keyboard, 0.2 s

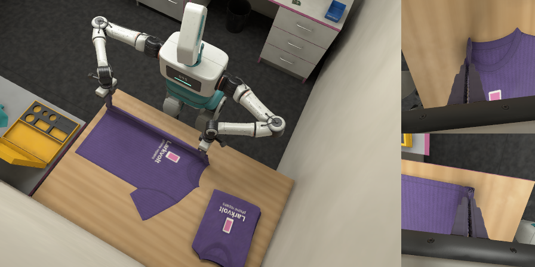R -406 1576 879, -7 99 -14, 46 16 87, 3. L 140 1576 589, -7 99 -14, -47 -16 -87, 5. Base. Camera 2456, 7 91 41, 100 -8 0

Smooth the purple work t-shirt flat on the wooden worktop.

R> a7 r13 s14 k1 j1 x3 L> a7 r13 s14 k1 j1 z2
